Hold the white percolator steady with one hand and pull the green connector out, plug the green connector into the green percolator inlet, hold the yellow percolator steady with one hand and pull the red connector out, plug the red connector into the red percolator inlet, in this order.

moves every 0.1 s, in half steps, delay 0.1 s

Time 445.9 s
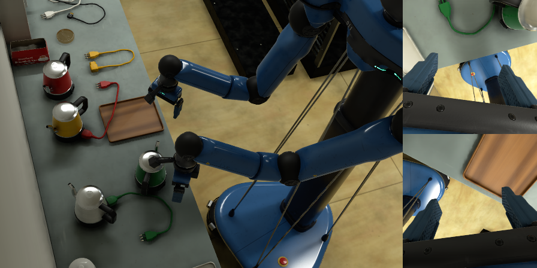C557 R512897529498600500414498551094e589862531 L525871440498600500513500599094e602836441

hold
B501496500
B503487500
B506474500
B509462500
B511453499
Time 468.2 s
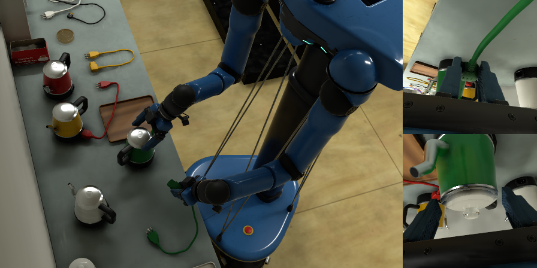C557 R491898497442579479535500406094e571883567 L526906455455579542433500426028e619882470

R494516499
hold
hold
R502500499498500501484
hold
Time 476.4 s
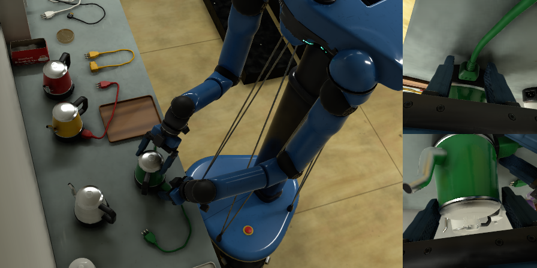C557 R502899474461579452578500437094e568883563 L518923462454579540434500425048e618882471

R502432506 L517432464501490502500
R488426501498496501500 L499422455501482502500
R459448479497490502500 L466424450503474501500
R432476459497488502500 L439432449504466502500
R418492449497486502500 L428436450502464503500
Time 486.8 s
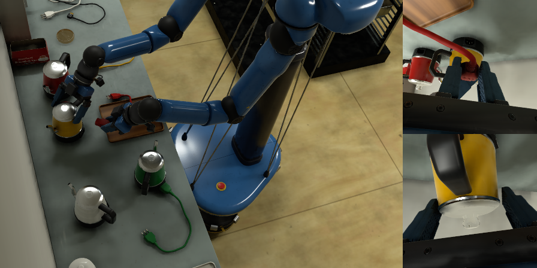C557 R427900518459575449578500437094e514866596 L464891508438576521468500405028e569878520

R504462509 L496406551504500509500
R503438519500498500500 L489410566505502511500
R494426531500496500500 L488412571506502513500
R472440541502492499500 L485420575503500512500
R443472548502488499500 L484434583504498509500
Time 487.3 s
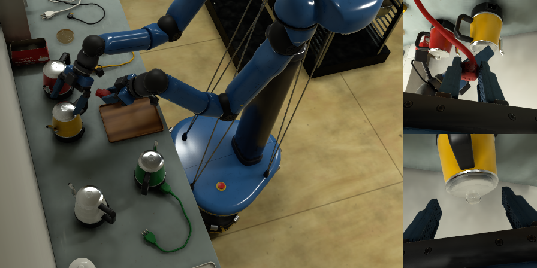C557 R426886523460576448579500439094e511864598 L463866524431569523468500405028e563876523

R428496558501486497500 L480452588503498508500
R429502570501484497500 L479472591503498505500
R443502580502482499500 L482486594502498503500
R466502588502482499500 L484494598501496502500
R486500594503484501500 L487498598500496500500
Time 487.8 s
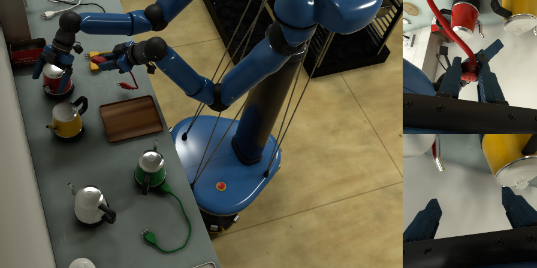C557 R409885542470577444588500452094e498858606 L457857549427565523470500405028e557874533

R504500596501484502500 L486498597500496500500
R519502596500484500500 L483498596
R529502594500486500500 L483500596500498500500
R533502581500488500500 L483506593500496500500
R527502561502490499500 L486518589501496497500
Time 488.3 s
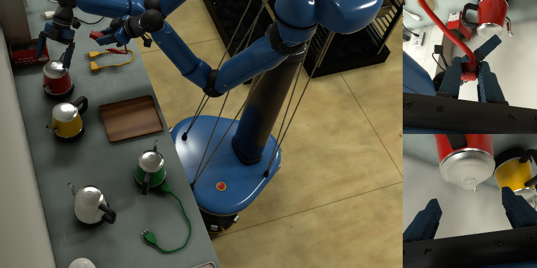C557 R412885568477577441594501465094e501864619 L453857576427565520474500403028e553870546

R517500537502494499500 L489544570499498491500
R509500513 L494572538498498487500
L497592507496498483500
L499596484496498483500
L495590467498498487500
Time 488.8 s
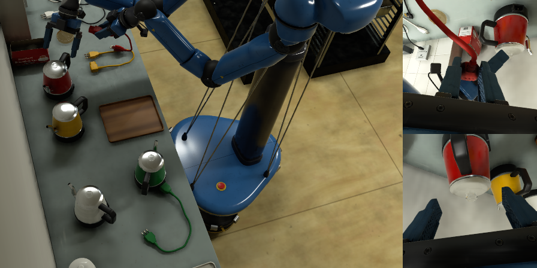C557 R416886575480578440595500469094e503865621 L450875588434573516477500403028e554870549

L487580456499496491500
L481570447499494496500
L480562441500494500500
L478558435500494500500
L477558434500492500500
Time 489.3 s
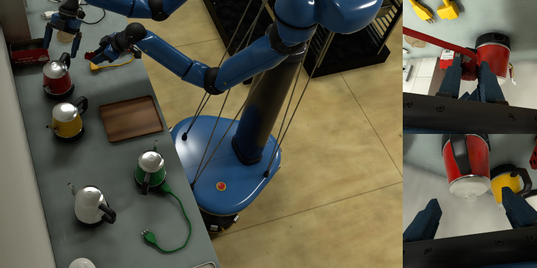C557 R416886575480578440595500468094e503865621 L446895574438577513481501402028e555872542

L479552440500492500500
L484542451498494501500
L489528469
L495512486
hold
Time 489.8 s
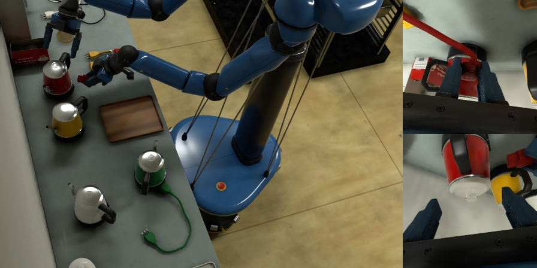C557 R415886575480578440595500468094e503865621 L441907561437577509486500401028e555872539

hold
hold
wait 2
R493512483 L498518501
R488526465 L497538502
R488532460 L495548503501500502500
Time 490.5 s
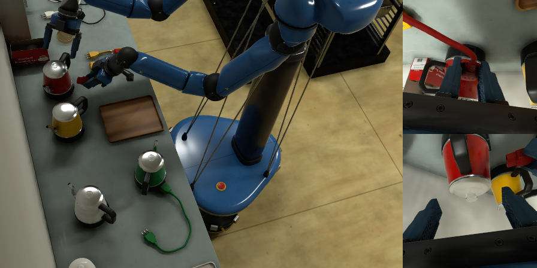C557 R415888572480578440595500469094e502864620 L441910561437577509486500401028e555872539

R488532465 L495548503
R492532477 L495544503
R497532485 L492536503
R498532489 L492528503
R497528492 L492520503
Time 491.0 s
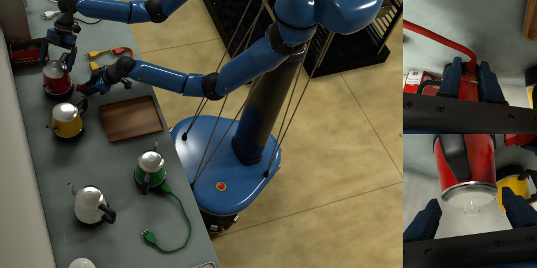C557 R412897565480578440595500469094e501863617 L439922562437577510485500401028e554871539

R499516496 L496510501
hold
hold
R500498500500500500484
L500500500
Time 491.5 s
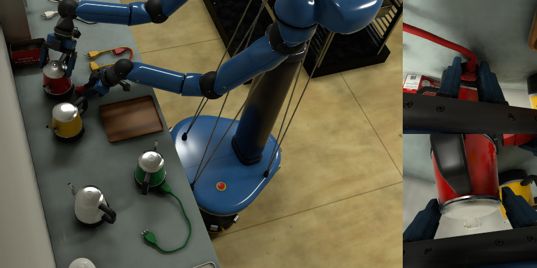C557 R412900564480578440595500468094e501863617 L438924562437577510485500401028e553871539

hold
hold
hold
hold
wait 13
L494500502
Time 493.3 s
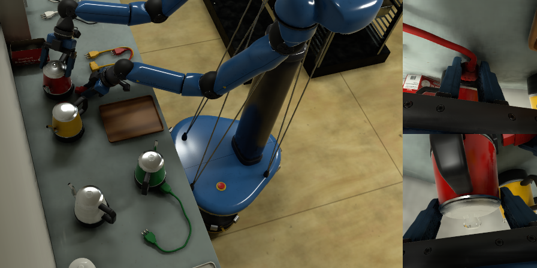C557 R412900564480578440595500469089e501863617 L438924562437577510485500401028e553871539

L487500502500502500500
R500502500 L484498501
R500506500 L486498500
R500514500 L487498502
R500520500 L485500503
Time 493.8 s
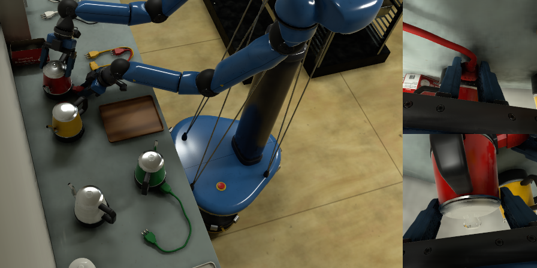C557 R412900564480577440595500469089e501863617 L434924562437577510485500401028e549868540

R503526501500500500500 L481500503
R506532498 L475500505
R509532499 L473500503
R511532498 L476500504
L476500504
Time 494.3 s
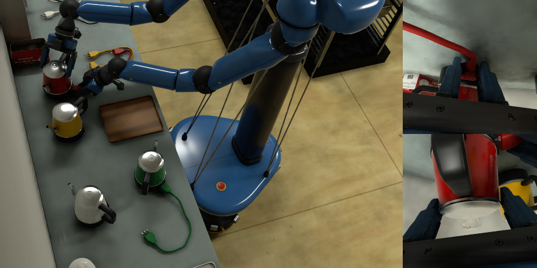C557 R412900564478576439595503468090e502864617 L432924563437577510485500401028e545866541

hold
R507532496 L491500501
R501532497 L500500500501500502500
L501500502
hold
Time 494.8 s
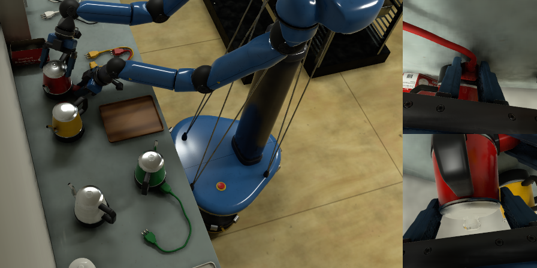C557 R412900564479576439595501469090e501864617 L431924563437577510485500401028e545866541

hold
R500516500
R501504502502502496510 L501498502500500500520
R501500502 L500498500
hold
R501500502501500497500
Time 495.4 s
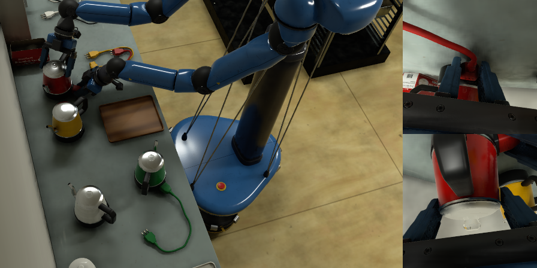C557 R412900564479577440595501468090e502864617 L431924563437577510485500401044e546866540

hold
hold
R500496500 L503498501
R502478503 L518480498
R505454511 L534460494
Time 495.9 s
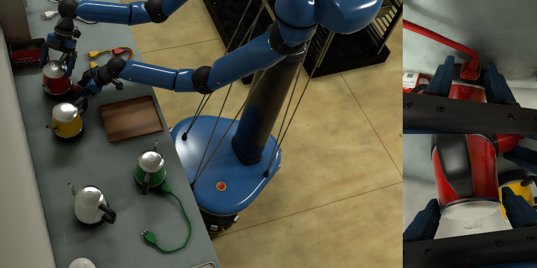C557 R412899565480577440595500468094e501864617 L432923563437577510485500401048e548868540

R509432520 L552446491
R512422528 L565438492500500500540
R516428542 L574440491500500500540
R520440554 L574450491500500500540
R517458551 L562462492500500500540
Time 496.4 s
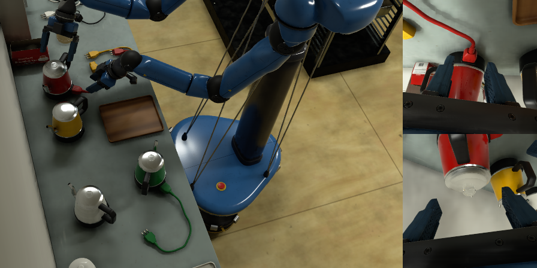C557 R415881573480577440595500468094e501864621 L448908560436577510485500401048e564877537

R513474537 L544474494500500500540
R506488520 L523488499499500498536
L507496500
hold
hold
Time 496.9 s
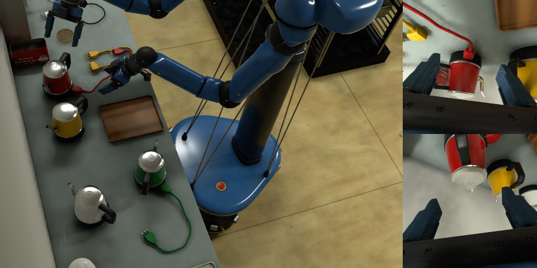C557 R417876580480577440595500468094e501864623 L456903559437577510485500401088e569878536

R502500499
hold
hold
L500500500
hold
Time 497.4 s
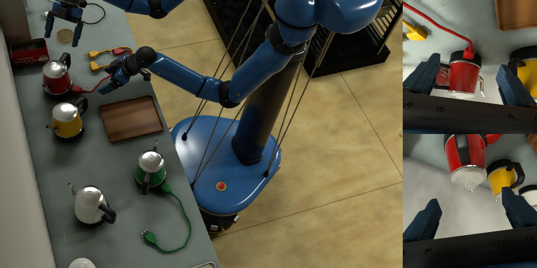C557 R417876580480577440595500468094e501864623 L456903559437577510485500401094e569878536

hold
hold
hold
hold
hold
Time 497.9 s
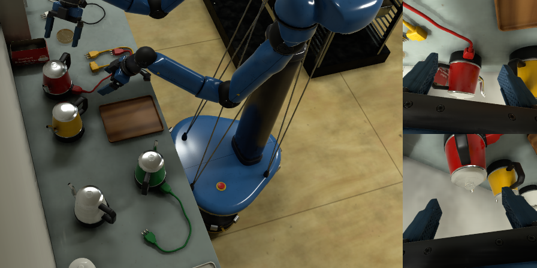C557 R417876580480577440595500468094e501864623 L456903559437577510485500401094e568878536

hold
hold
hold
hold
hold
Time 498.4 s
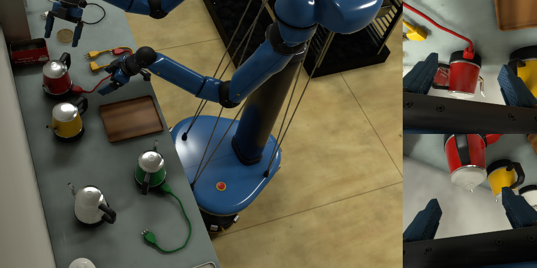C557 R417876580480577440595500468094e501864623 L456903559437577510485500401094e569878536

done
